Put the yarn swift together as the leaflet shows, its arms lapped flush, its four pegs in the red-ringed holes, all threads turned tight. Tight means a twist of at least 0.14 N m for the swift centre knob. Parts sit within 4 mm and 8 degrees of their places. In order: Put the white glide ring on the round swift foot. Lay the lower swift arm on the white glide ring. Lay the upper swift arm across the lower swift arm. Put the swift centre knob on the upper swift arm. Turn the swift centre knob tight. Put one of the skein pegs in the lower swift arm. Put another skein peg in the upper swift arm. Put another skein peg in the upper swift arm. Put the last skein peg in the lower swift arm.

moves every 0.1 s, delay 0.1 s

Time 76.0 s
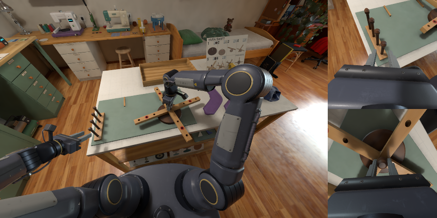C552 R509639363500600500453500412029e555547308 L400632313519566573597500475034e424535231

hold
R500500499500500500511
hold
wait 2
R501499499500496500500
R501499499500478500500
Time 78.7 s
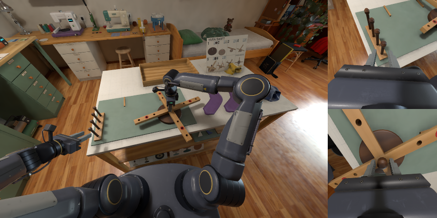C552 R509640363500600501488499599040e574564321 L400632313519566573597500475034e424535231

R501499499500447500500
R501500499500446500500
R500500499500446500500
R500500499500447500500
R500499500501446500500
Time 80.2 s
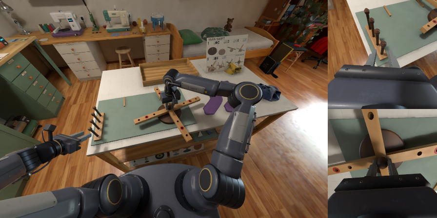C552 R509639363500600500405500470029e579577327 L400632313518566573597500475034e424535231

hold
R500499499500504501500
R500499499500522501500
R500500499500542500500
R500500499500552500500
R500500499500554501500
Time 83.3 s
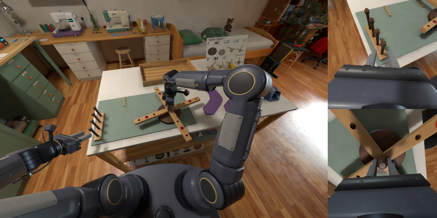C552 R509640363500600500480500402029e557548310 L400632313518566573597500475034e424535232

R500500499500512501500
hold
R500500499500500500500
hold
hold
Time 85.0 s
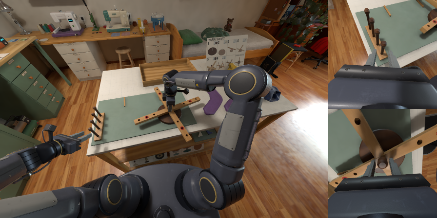C552 R509640363500600500512500401040e558549310 L400632313519566573597500475034e424535231

R501500499500446500500
R501499499500446500500
R500499500500446500500
R500499499500446500500
R500500499500447500500
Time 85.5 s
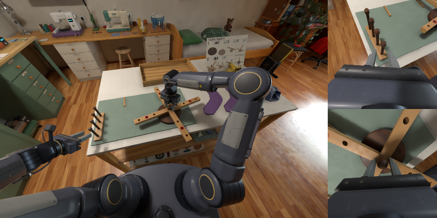C552 R509640363500600500589500455040e564553314 L400632313519566573597500475034e424535231

R501500499501447500500
R501499499501447500500
R501499499500446500500
R500500499500447500500
R500500499500446500500
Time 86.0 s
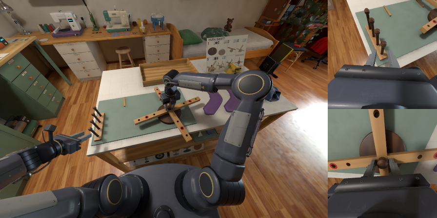C552 R509640363500600500587500549040e569557317 L400632313519566573597500475034e424535231

R501500499500446500500
R501499500500447500500
R500499499500447500500
R500500499500446500500
R501500499501446500500
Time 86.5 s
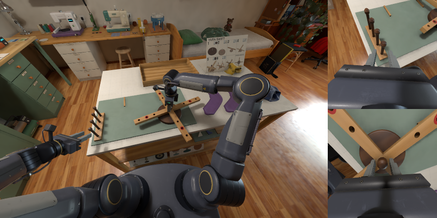C552 R509640363500600500507500600040e573563320 L400632313519566573597500475034e424535231

R501500499501447500500
R501499499500446500500
R500499499500446500500e507517508
R500500500500447500500
R500500499500447500500
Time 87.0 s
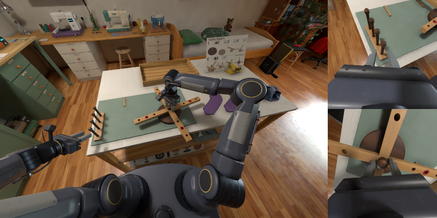C552 R509640363499600500421499562040e577570324 L400632313519566573597500475034e424535231

R501499499500446500500
R501499499501446500500
R500499499501450500500
R500500499500468499500
R500500499500487499500
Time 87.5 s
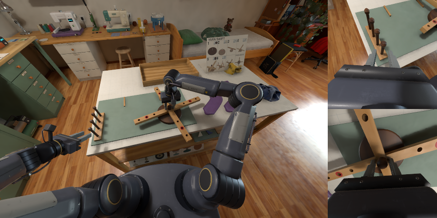C552 R509640362499600500404499474040e579576327 L400632313518566573597500475034e424535231

hold
R501499499500500500460
hold
hold
hold
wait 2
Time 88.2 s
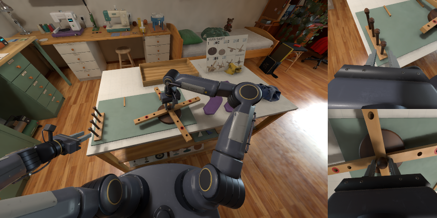C552 R509640363500600500405500469030e579577327 L400632313519566573597500475034e424535231

R500500499500504500500
R500500499500522500500
R500500499500542500500
R500500499500551501500
R500500499500554501500
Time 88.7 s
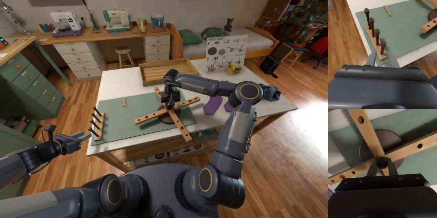C552 R509640363500600500400500499029e578575326 L400632313518566573597500475034e424535231

R500500499500554500500
R500500499500553500500
R500500499500554500500e496491496
R500500499500554501500
R500500499500553501500
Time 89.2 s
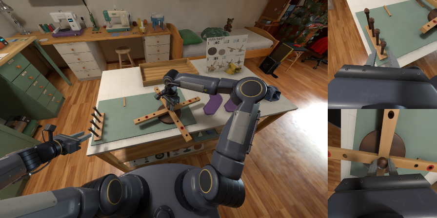C552 R509640363500600500444500583029e576568323 L400632313518566573597500475034e424535231

R500500499500554500500
R500500499500554500500
R500500499500553501500
R500500499500553501500
R500500499500553500500
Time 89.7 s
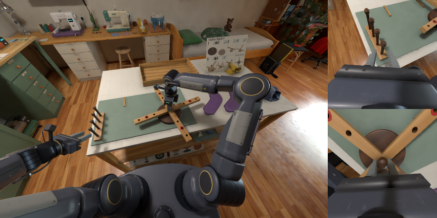C552 R509640363500600500538500592029e573562320 L400632313518566573597500475034e424535231

R500500499500554500500
R500500500500553501500
R500500500500554501500
R500500500500553501500
R500500500500553501500
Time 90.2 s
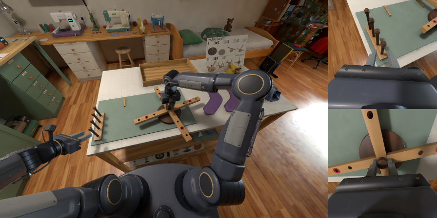C552 R509640363500600500598500519029e568556316 L400632313518566573597500475034e424535231

R500500500500553501500
R500500500500554501500
R500500500500555501500
R500500500500553501500
R500500500500553501500
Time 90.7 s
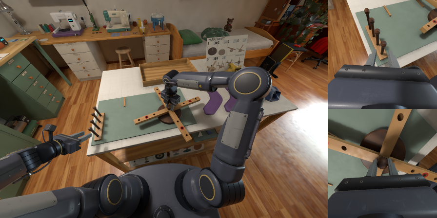C552 R509640363500600500570500429029e563552313 L400632313518566573597500475034e424535231

R500500499500554501500
R500500499500553500500
R500500499500554500500
R500500499500550501500
R501500499500533500500
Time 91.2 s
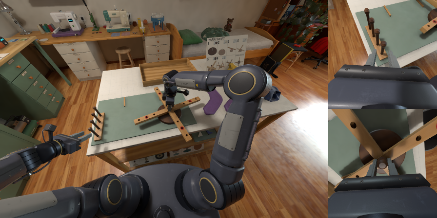C552 R509640363500600500482500402029e557548310 L400632313518566573597500475034e424535231

R501500499500514500500
hold
hold
R501499499500509500500
R501499499500515500500
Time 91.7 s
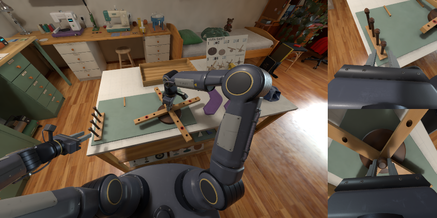C552 R509640363500600500454500411028e555547309 L400632313519566573597500475034e424535231

R501499499500512500500
hold
hold
R500499499500501500517 L503505506
L505511512
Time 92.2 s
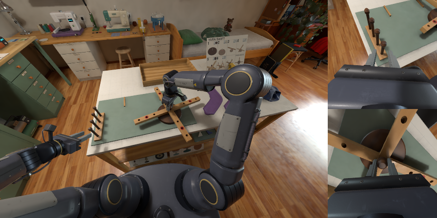C552 R509640363500600500443500418028e555547308 L400632313519566573597500475034e424535231

L506514515
L505513514
L504512512
L503510511
R501500499 L502505506
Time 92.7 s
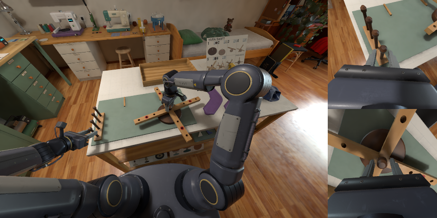C552 R509640363500600500442500418045e555547308 L402639320519566572597500475034e420534245

L502501502
L501499499
L501499499500500500466
hold
hold
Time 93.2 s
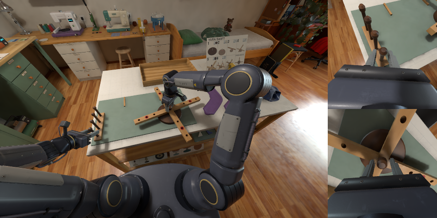C552 R509640362500600500442500418045e555547308 L403640322519566572597500475034e419535249

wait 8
L501499500
hold
L501499499
hold
R501498500 L501497499
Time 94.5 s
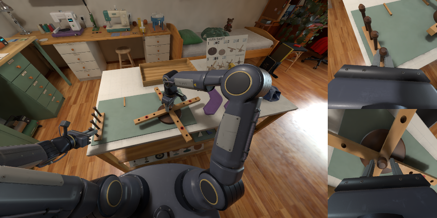C552 R509640362500600500442500418045e555547308 L403640322519566572597500475011e419535249

R501489500 L501489500
R502478498 L504480501500501500500
R507468491 L518476505500503500500
R513463486501499501500 L533476512500505500500
R517467484506495501500 L542478516500507500500
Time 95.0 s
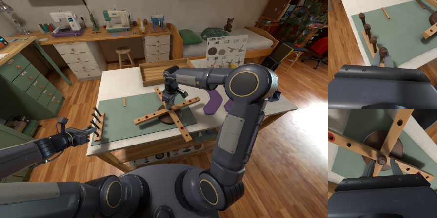C552 R511632361500600500442500418045e557544305 L406634323520566572596500473011e421535238

R518473484511490501500 L547477518501508500500
R517478484513486502500 L547478518501508500500
R517478483513485502500 L549477518500508500500
R517478484513486502500 L548479518500508499500
R517477484514486502500 L549481519500508499500
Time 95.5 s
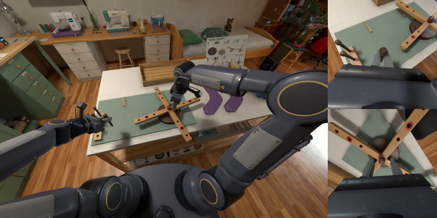C552 R519618353495598518458514410045e568536285 L429623333529567569592500461011e421536231

R517477483514487502500 L549484519500508499500
R516477483513487502500 L550487519501508500500
R516477483513486502500 L551490519501508500500
R515478484513486502500 L551493519500508499500
R515478485514486502500 L551495519500508499500
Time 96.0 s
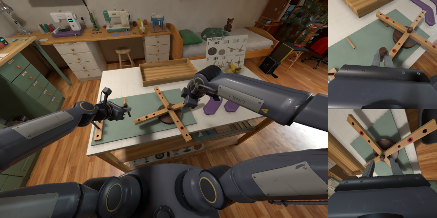C552 R528606345484591539480536409045e578535258 L455615344539567564585500447011e419535241

R514479485514486502500 L552498520500509500500
R511482487513486502500e515514463 L551499520501508500500
R509484490514486502500e523518472 L551499520500508499500
R506487492513486502500e527520480 L550499519500508499500
R505489493513487501500e526521484 L551499520500508500500
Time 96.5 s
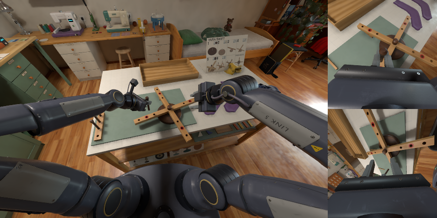C552 R534596338469578555501558418045e586541236 L482614355548567557576500435011e422534262

R503494496508492501500e516513492 L550499519501508500500
Re506505498 L549499519501508500500
R499499499 L549499520501508500500
L550499520500508500500
L550499519500508499500
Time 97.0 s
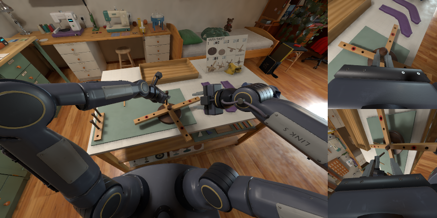C552 R535593337460570559510567427045e593547232 L509614366556567549566500425011e435537282

L550499519500508499500
L549499519501508499500
L548501519501507500500
L545509517501508500500
L538516514500508499500
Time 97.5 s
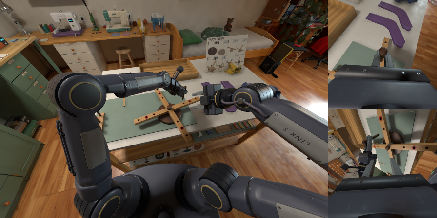C552 R535593337460570559509567427045e593547232 L536615377563567540554500416011e452545298

L524518509500506499500
L514515505
L505509502501501500500
L501504500
hold
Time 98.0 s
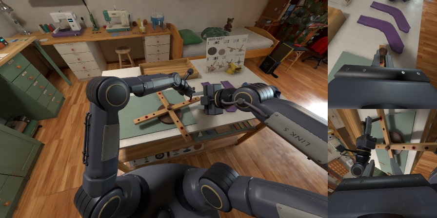C552 R535593336460570559509567427045e593547231 L549623381566567534546500411011e460554307

hold
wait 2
R498499499 L498498499
hold
R498499499 L498499499
hold
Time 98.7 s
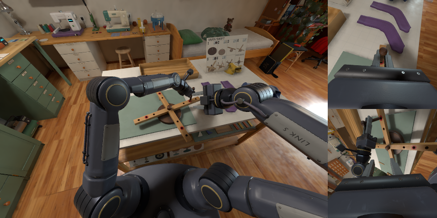C552 R535593337460570559509567427045e593547232 L548623381566567535546500411011e460554307

hold
R499499498
L499501498
L498505498500500499500
L498508498
L499509498
R499499499 L499508499
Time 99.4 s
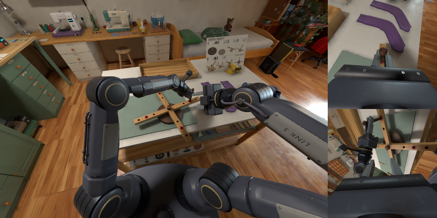C552 R535593336460570559509567427045e593547232 L548625381567566534546499411011e459555308

L499509499
L499507499
L499503499
hold
hold
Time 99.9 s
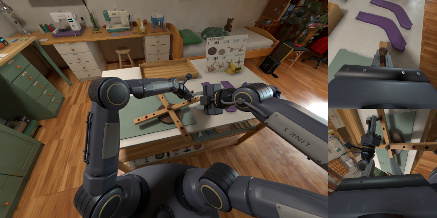C552 R535593336460570559509567427045e593547232 L548629381567566534546500411011e459557310

L499499499500500500523
hold
hold
hold
hold
hold
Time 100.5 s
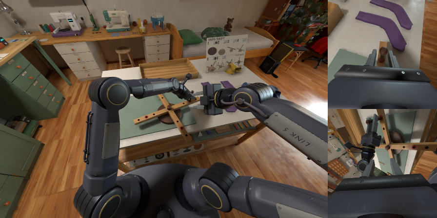C552 R535593336460570559509567427045e593547232 L548629381567566534546499411034e459557310

hold
hold
hold
L493492495
L484485491
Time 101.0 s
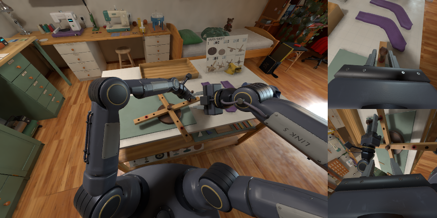C552 R535593336460570559509567427045e593547232 L548629381567566534546499411034e459557310

L471481486500499500500
L462484483500497500500
L454490481500495500500
L450497479500494500500e462484478
L448501479500493500500e461486476
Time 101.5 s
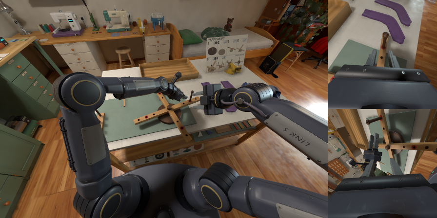C552 R535593336460570559509567427045e593547232 L530622373565566538551500414034e447547301

L447501479500492500500e464487474
L450502480500492500500
L450502480500493500500
L449502480500493500500
L449501479500492500500
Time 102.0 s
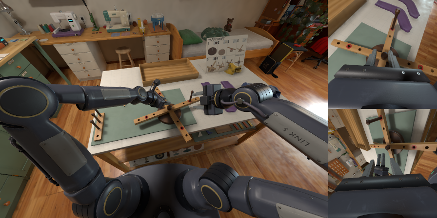C552 R535593337460570559509567427045e593547232 L502623363559565547563500422034e427541287

L450501479499492501500
L449501480499493501500
L449502480500493500500
L448502480500492500500
L448502479500492500500
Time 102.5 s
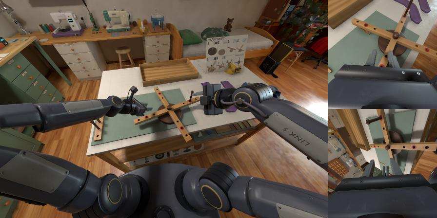C552 R535593337460570559509567427045e593547232 L476624352552566555573500432034e414539268

L449502479500493500500
L449502480500493500500
L450502480500492500500
L449502480500492500500
L449502480500492500500
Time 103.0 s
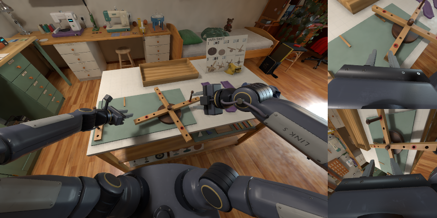C552 R535593337460570559510567427045e593547232 L449625341543566562582500443034e417535248

L448502479499493500500
L449502480499493500500
L448502480500492501500
L449502480500492501500
L449501480500492500500
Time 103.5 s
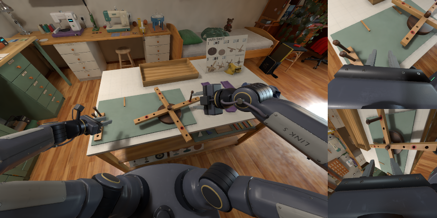C552 R535593337460570559510567427045e593547232 L422626330534566567589500455034e427532242

L449502481499492500500
L452505484499492500500
L457509490500492500500
L474512500500493500500
L492513508500495500500
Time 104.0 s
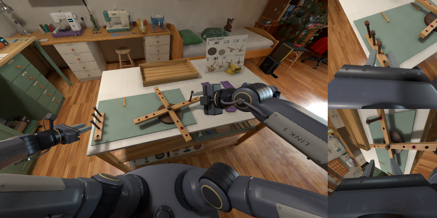C552 R535593337460570559510567427045e593547232 L397629323524566571595500468034e424533245

L500508508
L501503503
hold
hold
hold
hold
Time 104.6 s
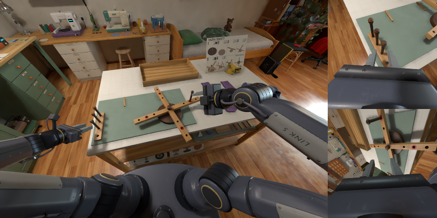C552 R535593337460570559510567427045e593547232 L396632325522566572596500471034e419534246

L501500501
L502500501
hold
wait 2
L502505506
L505511512
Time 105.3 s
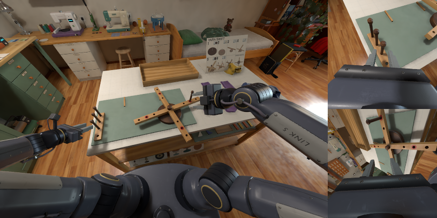C552 R535593337460570559510567427045e593547232 L397632326522566572596500471034e419534247

L506514515
L505513514500500501500
L504512513e483508505
L504510511
L502506506
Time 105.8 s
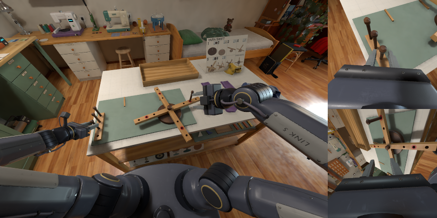C552 R535593337460570559509567427045e593547232 L399639333522566572596500470034e411538250

hold
hold
L500499499500500500466
hold
hold
hold
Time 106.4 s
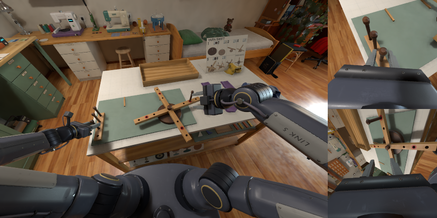C552 R535593337460570559510567427045e593547232 L400640335522566572596500471034e409539251

hold
hold
hold
hold
L500489499
L503479501
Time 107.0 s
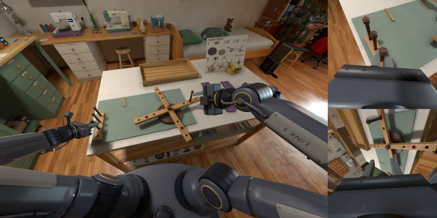C552 R535593337460570559510567427045e593547232 L400640335522566572596500471011e409539251

L515475510500502500500
L529477520500505500500
L537479526500506500500
L540479528500506500500
L542480529500507500500
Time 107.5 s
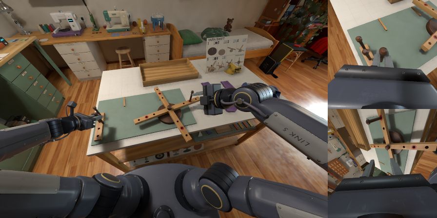C552 R535593337460570559510567427045e593547232 L410629342526566570594500465011e416536249

L544482530500507500500
L544486530501507499500
L544489530501507499500
L544492530500507500500
L545494532500506500500
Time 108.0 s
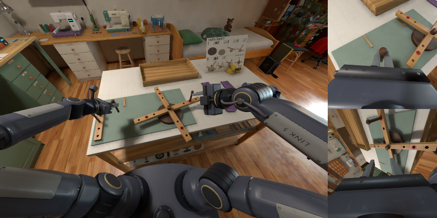C552 R535593337460570559509567427045e593547232 L433622358535566566589500454011e412538255

L546497532501506500500
L544499530501506500500
L545499530500507500500
L545499531500507500500
L545499531500507500500e514511540
